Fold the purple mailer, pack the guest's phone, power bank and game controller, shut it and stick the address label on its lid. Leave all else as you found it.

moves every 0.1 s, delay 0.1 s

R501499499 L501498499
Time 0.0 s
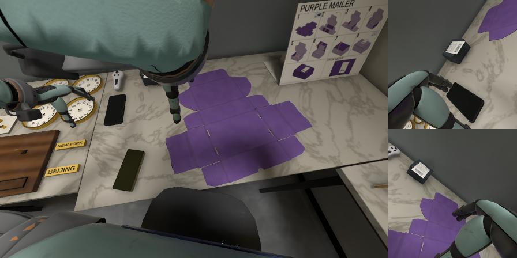C561 R495546294500600500514500599081t513490603i518589604m503590605e565491279 L414578311500600500486500401080t513510603i518411604m503410605e366550231 E508549

E490500
E467500
E442500
E430499
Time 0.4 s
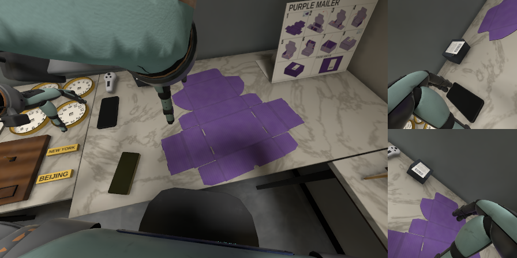C561 R488546293500600500503500600081t513490603i518589604m503590605e559491286 L406578301500600500497500400080t513510603i518411604m503410605e367550216 E502549

E442499
hold
hold
hold
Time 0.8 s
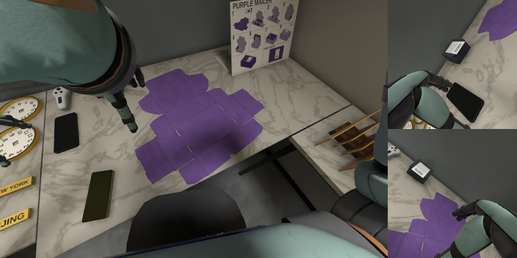C561 R476546289500600500484500599081t513490603i518589604m503590605e548491296 L395578281500600500516500401080t513510603i518411604m503410605e373550190 E490549

hold
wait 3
R502496498 L501496499
R502490497e502485491 L501490498e500489498
R501482497501500500500e503473485 L501482498501500500500e500478497
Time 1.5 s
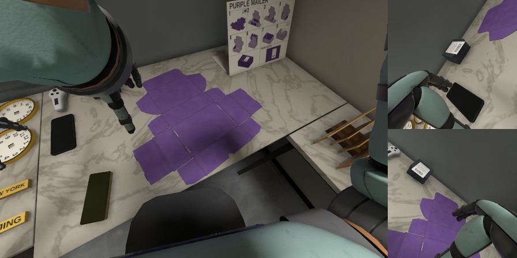C561 R476546289500600499483501599081t513490603i518589604m503590605e548489295 L395577280500600500517500401080t513510603i518411604m503410605e373548189 E490549

R501476497e504469484 L502476497e500471497
R502473497e505470485 L502473497e499471500
R502474499e504472487 L501474499e499472501
R501479501e502475490 L501478500e499473500
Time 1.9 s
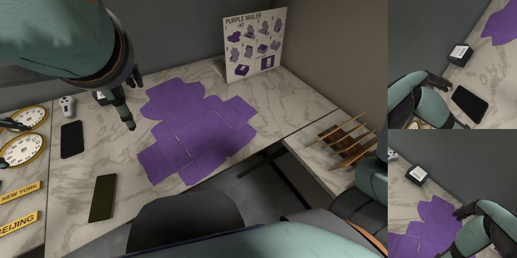C558 R475545294500600501483499599081t513490603i518589604m503590605e549485294 L394577286500600501517501401080t513510603i518411604m503410605e372546194 E490549

R501480501e502477491 L501479500e499474499
R501481500e501479493 L501481500e500476499
R501481499e501479493 L501480499e500476500
R502481499e501479493 L501479499e500476500
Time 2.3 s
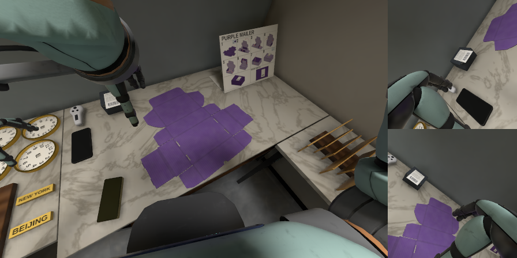C556 R474547299500600500483500599081t513490603i518589604m503590605e549487295 L393579290501600500517500401080t513510603i518411604m503410605e371547198 E490549

R502481500e501479493 L502480499e500476500
R501481501e500479493 L502481500e500477501
R501485500e499480495 L501485500e500478501
R501492500e498485497 L500492500e500483500
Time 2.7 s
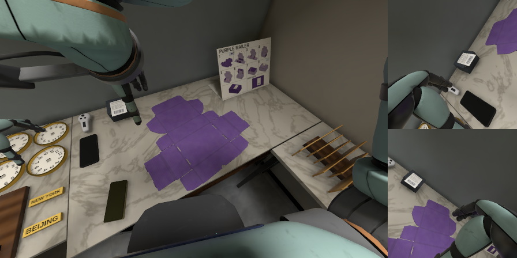C554 R473548304500600500483500599081t513490603i518589604m503590605e549487296 L392580295501600500517500401080t513510603i518411604m503410605e370546203 E490549

R501498500499500500500e499494499 L501497500500500500500e500493501
Le500501502
hold
hold
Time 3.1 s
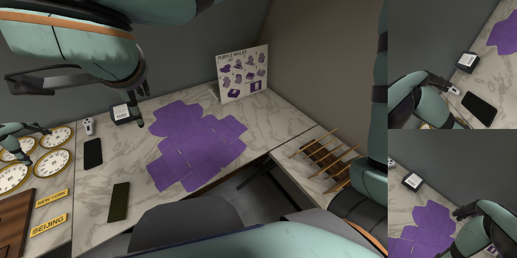C553 R473552306501600499483501599081t513490603i518589604m503590605e548488297 L392583297501600500517500401080t513510603i518411604m503410605e370546205 E490549

hold
B499498504
B497493517
B495485533
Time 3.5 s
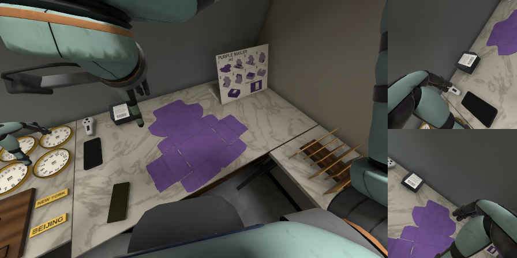C553 R473552306501600499483501599081t513490603i518589604m503590605e549488297 L392584297501600500517500401080t513510603i518411604m503410605e371546202 E490549

L504496498500500501500 B493478548
B491473558
B490471563
R502498499 L502498499 B491472562
